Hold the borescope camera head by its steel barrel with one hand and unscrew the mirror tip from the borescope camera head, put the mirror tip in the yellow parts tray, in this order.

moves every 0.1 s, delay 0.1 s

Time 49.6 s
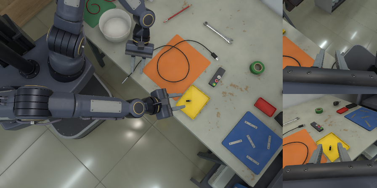C578 R541717288584549521525500403040e424648273 L493724320486571431402500519028e455624386

L487505500503519499500
L487505500503518499500
L488505500502518499500
L487506500502518499500
L488507501502518499500
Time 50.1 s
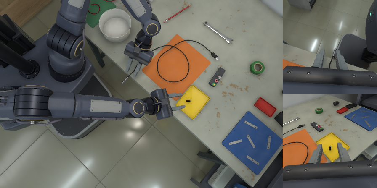C578 R541717288584549521525500403040e424648273 L487727320465574443415500552028e462628387

L490508501502518498500
L491511501501513498500
L492512500501508499500
L494508500501504500500
hold
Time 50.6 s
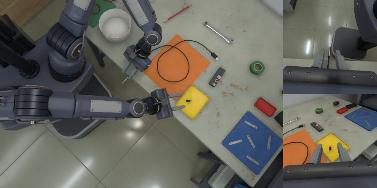C578 R541717288584549521525500403040e424648273 L483733320454576455430500571028e470633387

hold
hold
L496505497502500496494
L493512495505500494500
L492516494507501493500
L494517495506501493500
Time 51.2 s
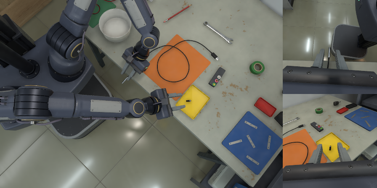C578 R541717288584549521525500403040e424648273 L481736318457580458430500571028e471633386

L495516497504500495500
L497513499502500497500
L498510500
L499507500
hold
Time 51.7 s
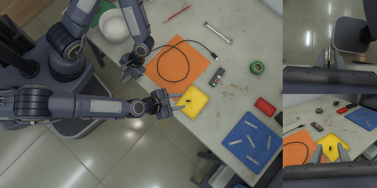C578 R541717288584549521525500403040e424648273 L479744317463586464431500572022e476635383

L499500500
L499499500500499500478
hold
hold
hold
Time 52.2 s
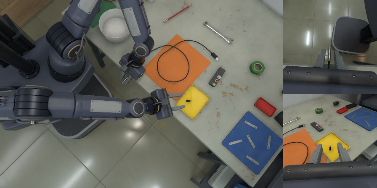C578 R541717288584549521525500403040e424648273 L479745317463585464430500571022e477635383

hold
hold
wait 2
L499490500500499500500
L500481500500497500500e485483495
L501480499499491501500
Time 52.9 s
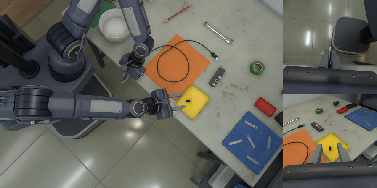C578 R541717288584549521525500403040e424648273 L480743317463585464430500571007e475634383

L503483497497485502500
L507486496497483502500
L510487495497482502500
L513490494496482502500
L514492494496482502500
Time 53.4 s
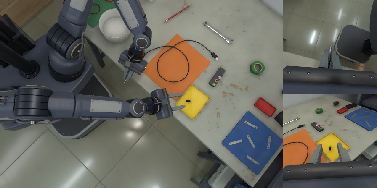C578 R541717288584549521525500403040e424648273 L483735315472583452414500551007e466626382

L515494494496482502500
L516496494496482501500
L516498494496482500500
L516498494496482500500
L516498495497482500500
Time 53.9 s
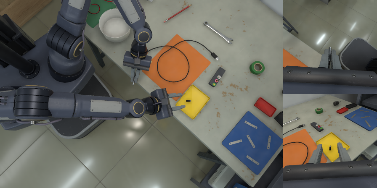C578 R541717288584549521525500403040e424648273 L492732312488578439402500518006e463627385

L517499495497482500500
L517499496496482500500
L517499496496482500500
L517499497496482499500
L517499497496482499500
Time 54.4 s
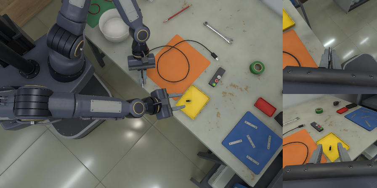C578 R541717288584549521525500403040e424648273 L502732310510574433401499485006e463630389

L517498498496482498500
L518498498496482498500
L517499499497482498500
L518499499497482498500
L518499500497482498500
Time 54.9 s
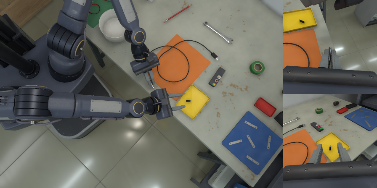C578 R541717288584549521525500403040e424648273 L512732309534569436412500452006e464638396

L518499500497482497500
L517499501497482497500
L517500501497482497500
L516502501497482497500
L515504502498483497500
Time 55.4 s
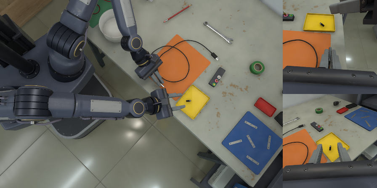C578 R541717288584549521525500403040e424648273 L523732309558563448433500426006e470652403

L511510502499489498500
L507514500
L503509500
L499502500
hold
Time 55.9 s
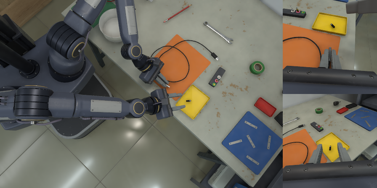C578 R541717288584549521525500403040e424648273 L528737310567560457446500416006e478666404

hold
L499503500
L499507500
L500507500
L500505501500500500510
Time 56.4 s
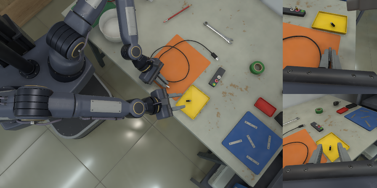C578 R541717288584549521525500403040e424648273 L528739310567560457446500416006e478668404

hold
hold
hold
hold
hold
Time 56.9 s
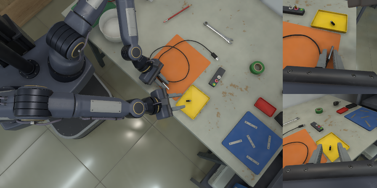C578 R541717288584549521525500403040e424648273 L528740310567560457446499416016e478670405

L499501501
hold
hold
L499493501e499488497
L499484502500499500505e495476497
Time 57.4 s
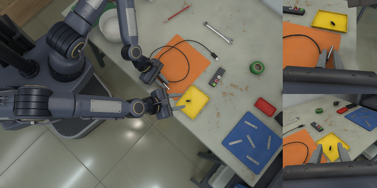C578 R541717288584549521525500403040e424648273 L528740310567560457446500416016e478670405

L495474506e485467500
L491470511500500500514
L487468516
L484469519500500500509
L484471520
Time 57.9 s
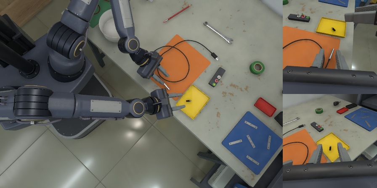C578 R541717288584549521525500403040e424648273 L525727314567560457447500415030e468652404

L486477517
L491487510
hold
hold
hold
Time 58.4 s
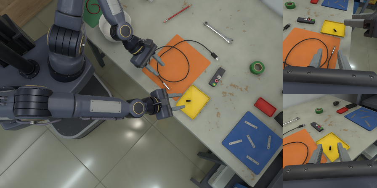C578 R541717288584549521525500403040e424648273 L519718321567561457447500415039e450638403

hold
hold
hold
hold
hold
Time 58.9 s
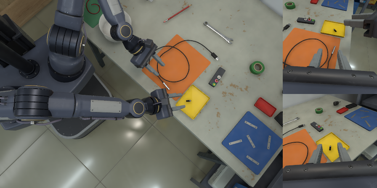C578 R541717288584549521525500403040e424648273 L520718321567560457447500415039e451638404

hold
hold
hold
hold
hold
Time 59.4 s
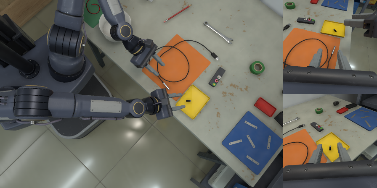C578 R541717288584549521525500403040e424648273 L520718321567560457447500415039e451638404

done
